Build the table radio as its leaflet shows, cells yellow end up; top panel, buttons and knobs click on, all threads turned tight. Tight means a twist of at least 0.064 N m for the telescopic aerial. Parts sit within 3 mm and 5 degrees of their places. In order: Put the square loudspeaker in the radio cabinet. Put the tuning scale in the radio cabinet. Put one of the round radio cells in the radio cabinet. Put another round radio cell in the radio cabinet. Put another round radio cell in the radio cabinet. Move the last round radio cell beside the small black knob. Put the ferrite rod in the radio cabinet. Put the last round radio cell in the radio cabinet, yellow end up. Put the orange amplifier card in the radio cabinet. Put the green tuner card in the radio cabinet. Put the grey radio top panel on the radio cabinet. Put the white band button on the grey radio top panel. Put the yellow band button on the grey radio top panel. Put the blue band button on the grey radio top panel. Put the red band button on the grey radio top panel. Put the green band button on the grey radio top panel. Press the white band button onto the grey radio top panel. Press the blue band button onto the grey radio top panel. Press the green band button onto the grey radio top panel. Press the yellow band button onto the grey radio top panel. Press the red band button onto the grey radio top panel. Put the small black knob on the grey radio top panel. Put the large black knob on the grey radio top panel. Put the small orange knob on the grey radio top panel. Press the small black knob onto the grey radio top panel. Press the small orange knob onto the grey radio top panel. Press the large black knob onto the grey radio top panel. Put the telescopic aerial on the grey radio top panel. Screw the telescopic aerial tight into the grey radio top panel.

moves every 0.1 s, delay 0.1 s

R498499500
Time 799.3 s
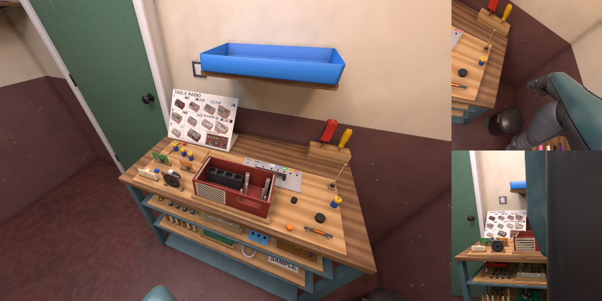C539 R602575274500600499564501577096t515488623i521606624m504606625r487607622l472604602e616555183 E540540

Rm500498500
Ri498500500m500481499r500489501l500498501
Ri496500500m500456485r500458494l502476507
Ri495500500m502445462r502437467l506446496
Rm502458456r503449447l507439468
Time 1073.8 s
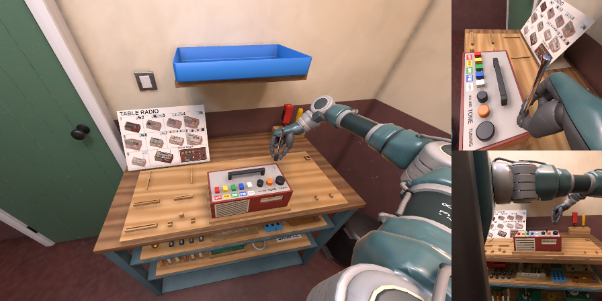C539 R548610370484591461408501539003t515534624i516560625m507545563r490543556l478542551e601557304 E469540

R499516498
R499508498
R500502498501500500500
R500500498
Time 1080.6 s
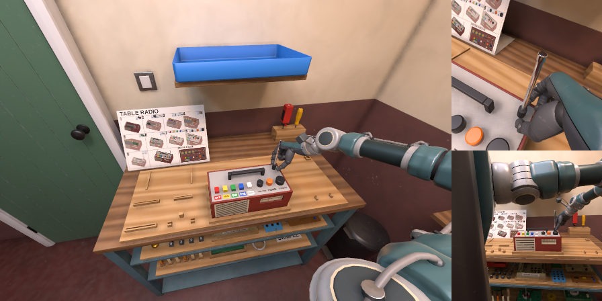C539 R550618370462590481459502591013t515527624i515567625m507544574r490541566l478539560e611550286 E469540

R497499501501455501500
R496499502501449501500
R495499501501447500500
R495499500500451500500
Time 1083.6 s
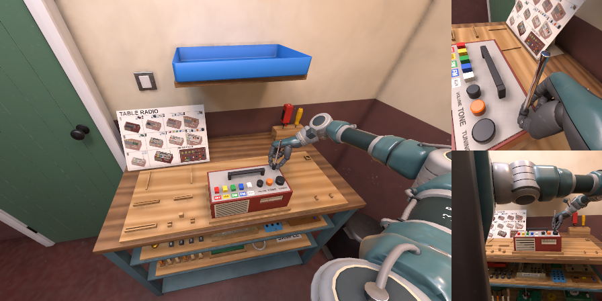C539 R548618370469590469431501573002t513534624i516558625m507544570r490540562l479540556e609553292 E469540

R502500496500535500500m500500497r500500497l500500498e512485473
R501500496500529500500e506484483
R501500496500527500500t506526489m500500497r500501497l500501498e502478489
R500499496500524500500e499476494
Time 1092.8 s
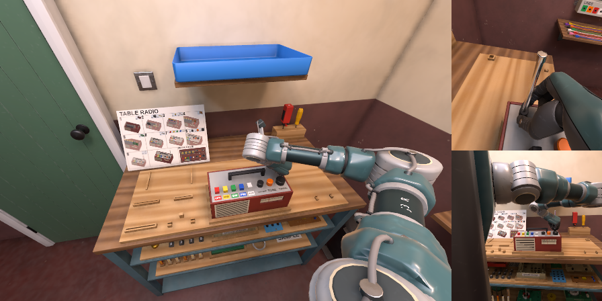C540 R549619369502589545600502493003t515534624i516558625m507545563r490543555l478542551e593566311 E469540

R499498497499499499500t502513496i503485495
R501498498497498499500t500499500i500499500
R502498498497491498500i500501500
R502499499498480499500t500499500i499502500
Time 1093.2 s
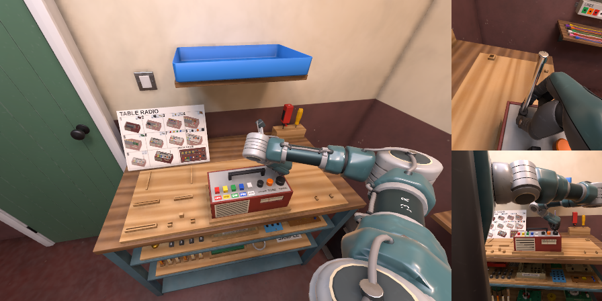C540 R550618369501591542600500498006t515531624i516559626m507545563r490543555l478542551e594566310 E469540

R503499499500468500500t500499499i499502499
R504499500500457500500t499498500i499502500
R504499500500450500500t499495500i499505500m500498503r500498504l500499503
R503498501500447500500m500499503r500499503
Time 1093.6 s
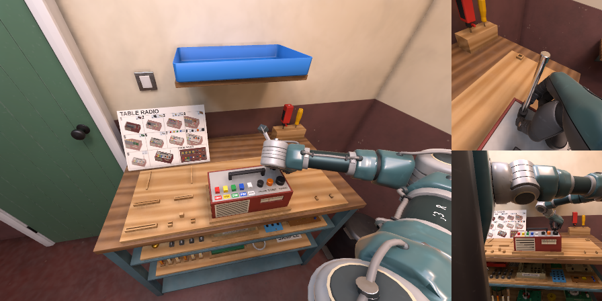C539 R550619369478591535586501551010t515529624i515562625m507545563r490543556l478541551e606555296 E469540

R502498501501448500500t500498501m500499508r500498507l501498506
R501499502500452501500i500502500m500500505r500499504l501499503e513475466
R501499502500458501500t500501500
R501498503501467501500m499500502r500500502l500500502
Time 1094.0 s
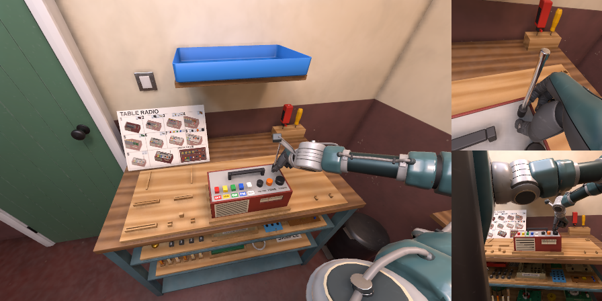C539 R549619369460591512535502594013t515527625i515566626m507544570r490541562l478539556e612544283 E469540

R501498502501476501500l500500503
R499498501501481500500m500500502r500500502l500500502
R499498501501482500500m500500502r500500502l501500502
R500499501501482500500m500500502e496492506
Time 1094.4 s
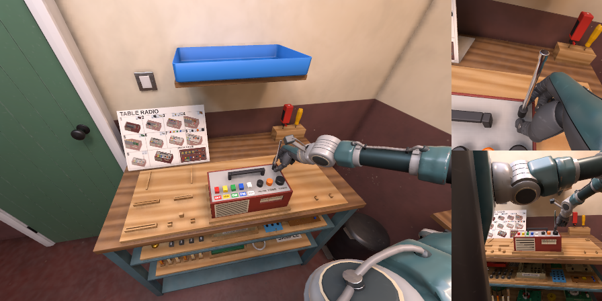C539 R549619369458591500504502600013t515527624i515567626m506543572r490541564l478539559e612540282 E469540

R501500501500482500500m500500502
R499500501500480500500m500500502r500499501
R497499500500478501500
R497499500500477501500
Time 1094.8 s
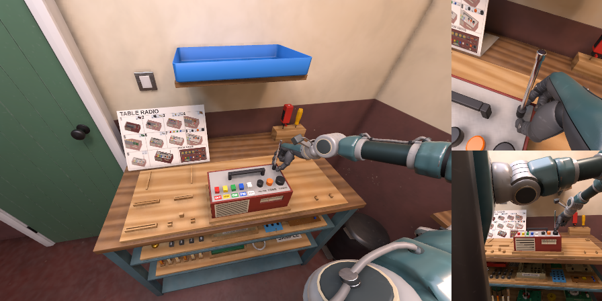C539 R550619370459590488476502597013t515527624i515567626m506543574r490540566l479539560e611544284 E469540

R497499500501477500500
R497499500501472500500
R497499501500461500500
R496498502500451500500
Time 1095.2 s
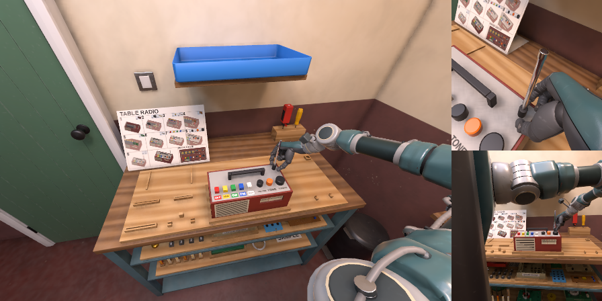C539 R550619370466590472439501579013t515527624i515567626m506543574r490540566l479539560e609552292 E469540

R495499502501447500500
R495499500500449500500
R496499498500455500500
R497499497500465500500
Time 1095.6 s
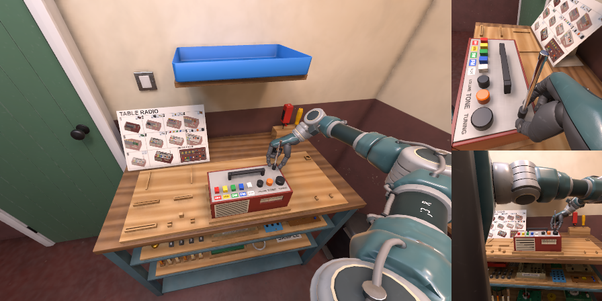C540 R549618370491590458402500521013t515527624i515567626m506543574r490540566l479539560e595564310 E469540

R499499497500478499500
R500499498500489499500
hold
hold
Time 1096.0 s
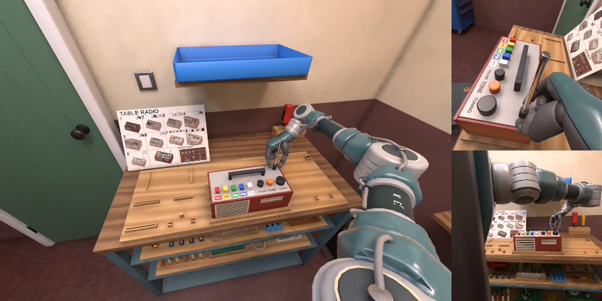C539 R549618370500590457400500500013t515527624i515567626m506543574r490540566l479539560e589566315 E469540

R499500498
hold
Rt500504500i500495500
R498500498500500499500
R497500498500501499500t500504500i500494500
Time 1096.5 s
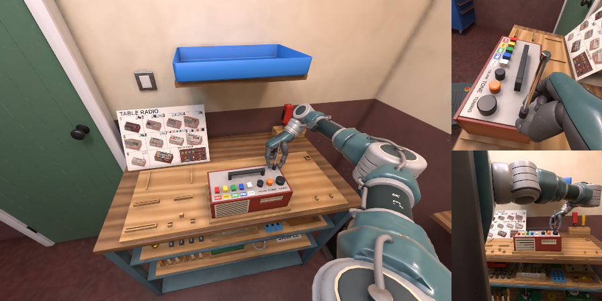C539 R549618370500590456400500500010t515529624i515564626m506543574r490540566l479539560e589566315 E469540

Rt500504500i500494500
R500499498500502500500t500504500i500494500
R500499498500503500500t500499500i501494500
R500499498500509500500t501508497i502490496m500500499r500500499l500500499
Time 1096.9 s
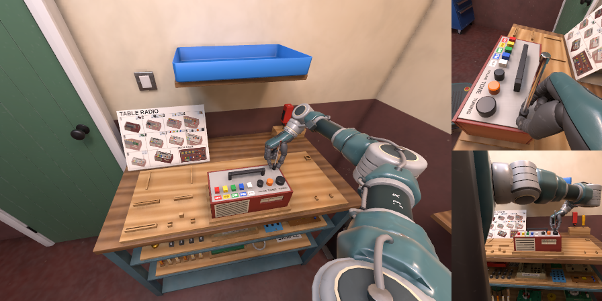C539 R549618370500590456400501502005t515532625i515560626m506543574r490540566l479539560e590566315 E469540

R501500498500517500500t502519493i504480491m500500497r500500497l500500497
R503500498500529500500t504530488i505474487
R504499497500542500500t504528489m500500497r500500497
R504499496500551500500m500500497r500500497l501501498
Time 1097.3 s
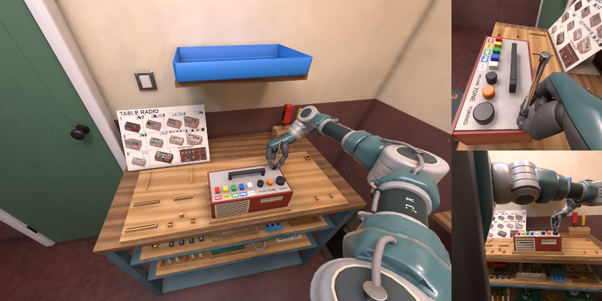C540 R549619370487590458405501532002t514533624i517557625m506543572r490540563l478539557e600561304 E469540

R504499496500555501500m500500497l501501498
R503500496500550501500i505473487m500500497r500500497l501501498e524468457
R502500496501540500500m500500497r500501497l500500498e514476470
R502500496500532500500
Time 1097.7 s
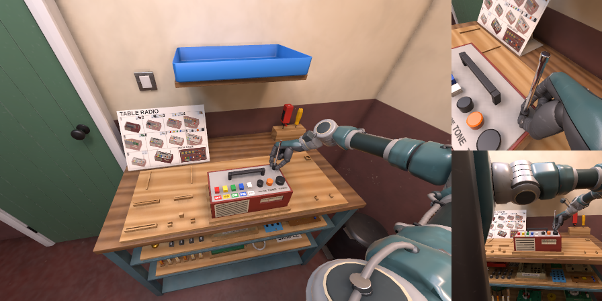C539 R549619370462589476450501586001t513534623i516558626m506544568r490540560l479540555e610548288 E469540

R502500496500528500500t506525490m500500497r500501497l500500498
R502500496500525500500
R501499496500521500500
R501499496500517500500m500501498r500501499l500501499
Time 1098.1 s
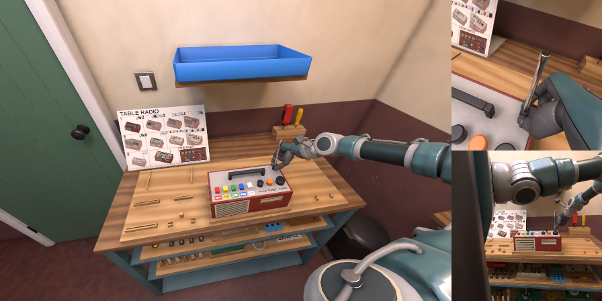C539 R549619370456589492486501599002t514534624i516558626m507544565r490541557l478540552e611539284 E469540

R500499496500515500500e496486501
R499500495500514499500e501498497
R500500495500515499500t506525490r499501499l500501499e505509494
R500500496500515500500e506513494
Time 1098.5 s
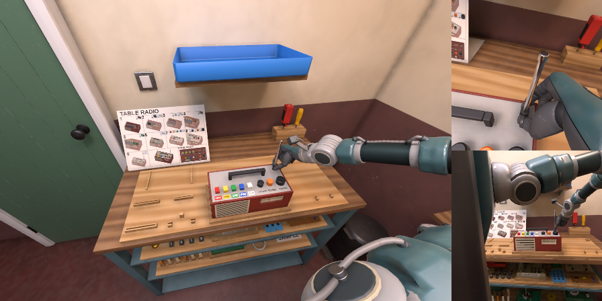C540 R549619369455589502507501600002t514535623i516558626m507545563r490542556l478541552e611536283 E469540

R500500496500518500500e505514496
R500500495499526499500
R499500495499535499500
R499500495500542500500
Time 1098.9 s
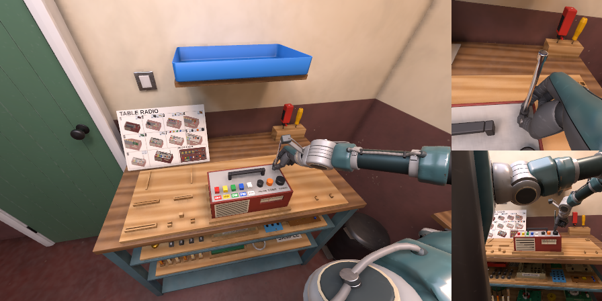C540 R549619369458589515537502593002t515535624i516559626m507545563r489543556l478542551e612543283 E469540

R498499494500548500500
R497499495500552500500
R496499495499554500500
R496499495499552500500
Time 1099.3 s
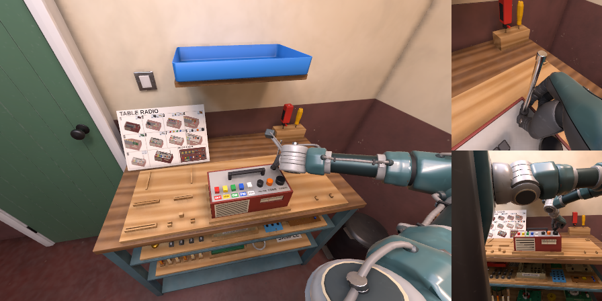C539 R549618369476589539587502549002t515534624i516558626m507545563r489543556l478542551e605557299 E469540

R496499496499545499500
R496499496499533499500
R497499496500517500500e485509514
R499499497500506500500
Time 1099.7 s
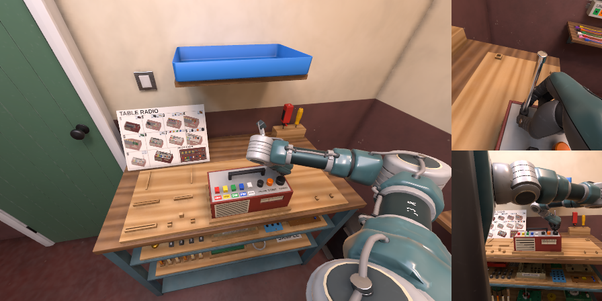C540 R549618369501589545600502495002t516534624i516558626m507545563r489543556l478542551e594568310 E469540

hold
hold
R500499497498498499500t503516494i503483493
R501498498496495498500t500503499i500497499
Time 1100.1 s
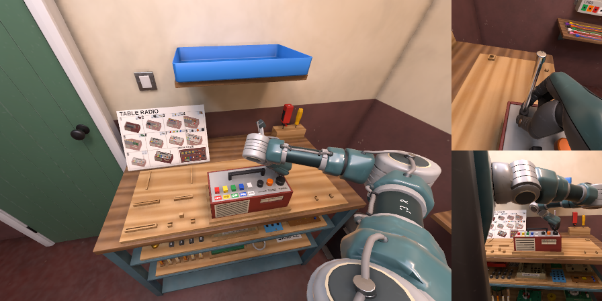C540 R549619369502589545600502493003t516534624i516558626m507545563r489543556l478542551e594568310 E469540

R502498498497486498500t500499500i500501500
R502499498499475499500t499499500i499502500
R503499499500462500500t500499500i500502500
R504499500500452500500t500498500i500502500
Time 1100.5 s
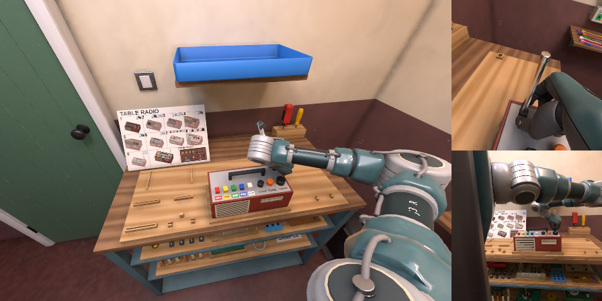C539 R550619369492591541598500518006t516531624i516560626m507545563r489543556l478542551e601562303 E469540

R504498501500447500500t499495500i499507500m500500502r500499502l501499502
R503498501500447500500t499494500i499506500m500497504r500499503l500499502
R501499501500450500500t499497500m500499507r500498507l501498505e517467460
R501499501500453500500t499500500m500500504l500499503
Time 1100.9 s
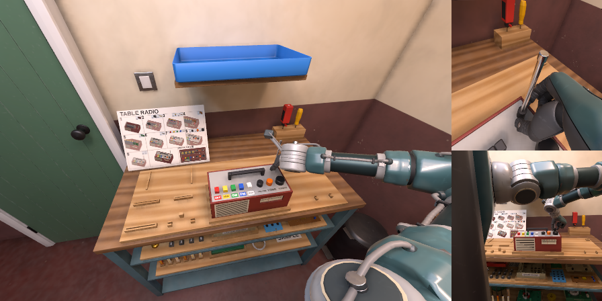C539 R550619369466591525562501579014t516526624i515566626m507543566r490541558l478541553e611546286 E469540

R501498502501462500500m500500503r500500503l501498505
R501497503502473501500t500502500m500500502r500500502l501499504
R500499502501480501500t500501500r500500502l501499503
R500499501500483500500m500500502
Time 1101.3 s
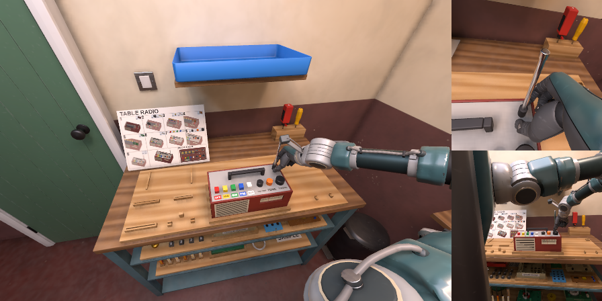C539 R549619369458590506518502598013t515527624i515567626m507543570r490540563l479539558e611539283 E469540

R500499500500484500500m500500502r500500502l500500501e494487507
R499499500501484500500m500500502
R500500501501484500500m500500502
R499500500500482500500m499501502
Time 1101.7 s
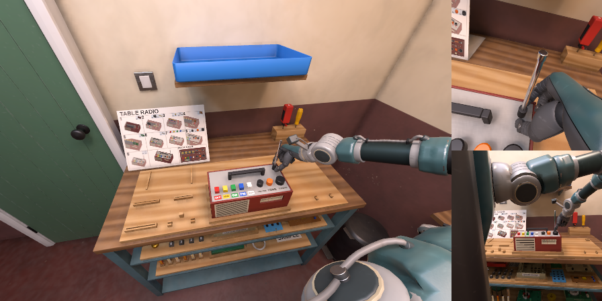C539 R550619370458590496494502600013t515527624i515567626m507543573r490540565l478539560e610537285 E469540

R498499500500479500500
R497499500500477500500
R497499500500477500500
R496499500500473500500
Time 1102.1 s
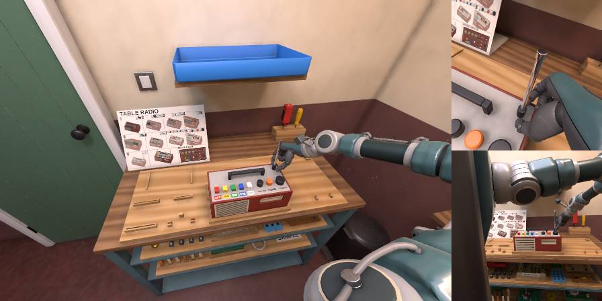C539 R550619370460590484466502594013t515527624i515567626m506544574r490540566l478539560e611546287 E469540

R496499501501462500500
R496499502501452501500
R496499502500447501500
R496499500500449500500
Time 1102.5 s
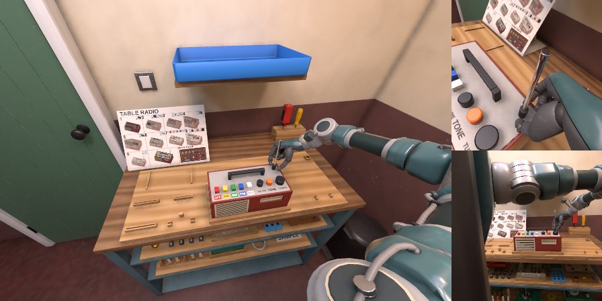C539 R549618370474590465421500561013t515527624i515567626m506544574r490540566l478539560e603558301 E469540

R496500498500454500500
R497499497500463499500
R499499497500476499500
R500499497500488499500
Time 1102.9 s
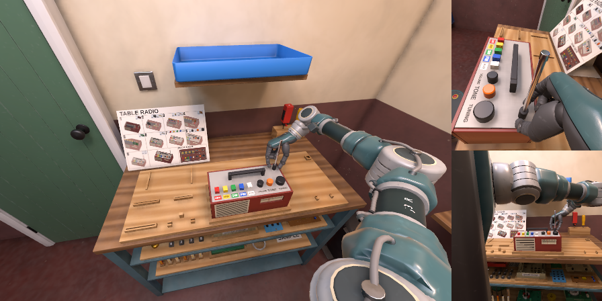C540 R549618370497590457400499506013t515527624i515567626m506544574r490540566l478539560e590567314 E469540

R501500498
hold
hold
hold
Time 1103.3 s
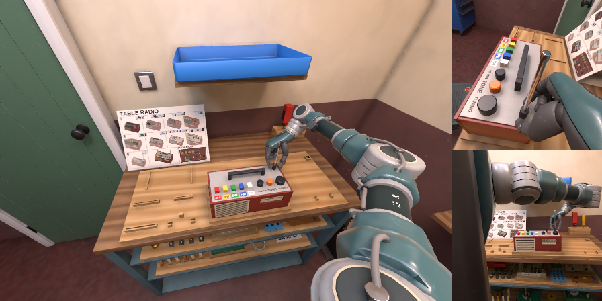C539 R549618370500590456400500500013t515527624i515567626m506544574r490540566l478539560e589567315 E469540

R498499498t500504500i500494500
R497499498500501499500t500505500i500493500
Rt500505500i500493500
R499500498500501499500t500504500i501493500
R500500498500503499500t500499500i501493500
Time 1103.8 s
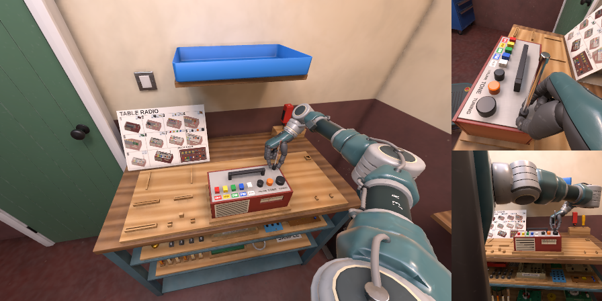C539 R549618370500590456400501501006t515531625i515560626m506544574r490540566l478539560e589567315 E469540

R500499498500506500500t500505499i501493498
R501499498501514500500t502516495i503484493m500500497r500500498l501500498
R503500498501523500500t503527489i505475487r500500497
R504499497500537501500t503529488i505474487m501500497l501501497
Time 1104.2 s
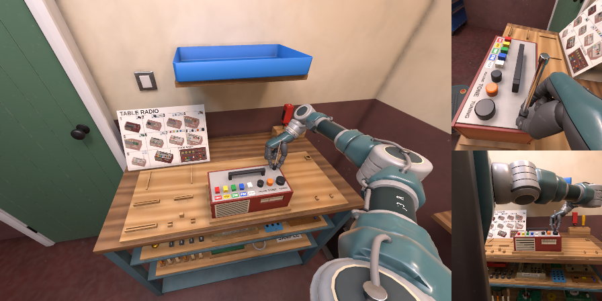C540 R549618370495590457401502515003t515532624i516557626m506544573r490540565l479539559e595565310 E469540

R503499497500548501500m501500497r500500497
R504499496500554501500t504526489m500500497r500500497l501500497
R504499495500554501500i505473487m500500497l500500498
R503499496500545500500m500500497r500501497l500500498e517471466
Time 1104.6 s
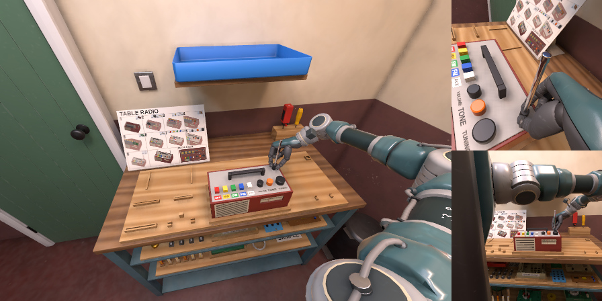C539 R549619370468590469431501573002t514534624i516558626m506544569r490540561l479540555e608551292 E469540

R502499496500535500500m500500497l500500498e509478477
R502500496500530500500
R502499496500527500500m500500497r500501497l500501498
R501499497500521500500
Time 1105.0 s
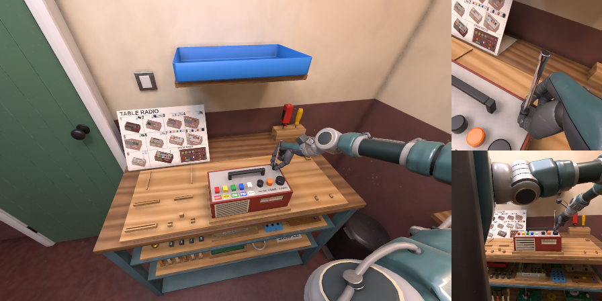C539 R549619370457590488475502597001t514535623i517559626m506544566r490541559l479540553e611541285 E469540

R501499497500515500500
R501499497500512500500t505524490m500501498r500501499l500501499
R500499497500512500500e492482505
R500499496500511500500
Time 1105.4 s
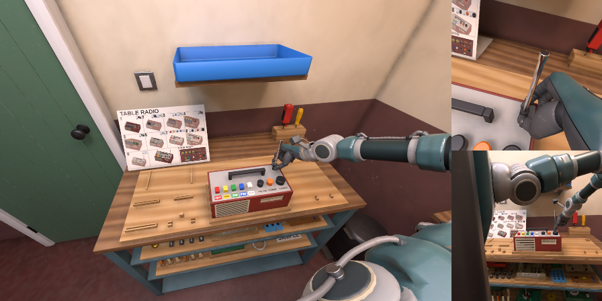C539 R549619369455589497497502600002t514535623i517559626m507545563r490542556l478541551e608531286 E469540

R499499496500511500500
R500499497500512500500
R500499497500512500500t506524490
R500499497500512499500
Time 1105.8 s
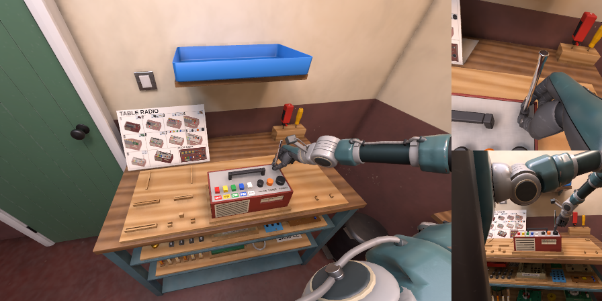C539 R549619369455589504513502599002t514535623i517559626m507545563r490543556l478541551e610535283 E469540

R500500496500520499500
R499500495500532500500
R499499494500542500500
R498499495500548500500
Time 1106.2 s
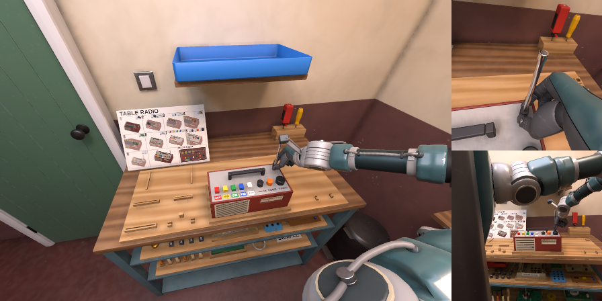C539 R549619369459589519546502589002t515535623i517559626m507545563r490543556l478541551e611543285 E469540

R497499495500551500500
R497499495500553500500t506524490
R496499496499553500500
R496498496499547500500
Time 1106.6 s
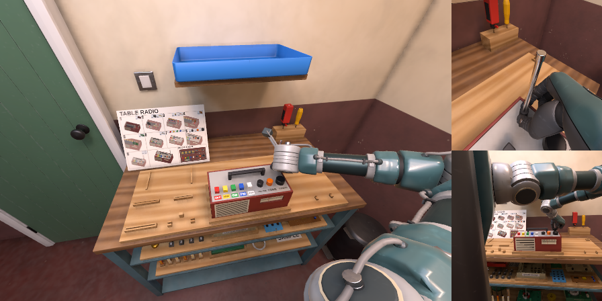C539 R549619369482589542593502537002t516534624i517558626m507545563r490543556l478541551e602561302 E469540

R496498496499537500500
R497498496499522500500
hold
R499498497
